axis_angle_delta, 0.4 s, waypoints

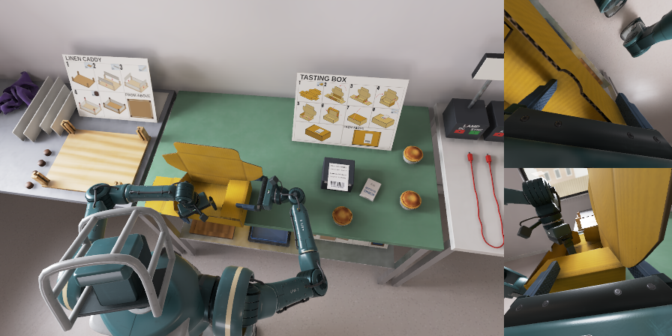R 469 -127 91, 5 99 -12, 100 -5 1, 110. L 385 39 12, 3 -4 -100, -57 82 -5, 109. Base. Camera -50 -359 1220, 48 16 -86, 17 -98 -9

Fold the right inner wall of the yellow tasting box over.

right position: -0.2 0.1 -0.9; rotation: -0.78 0.39 0.49 1.2; gripper: 11.0
left position: -0.6 -0.3 2.5; rotation: 0.30 0.32 0.90 5.9; gripper: 11.0
base: 0.0 0.0 0.0
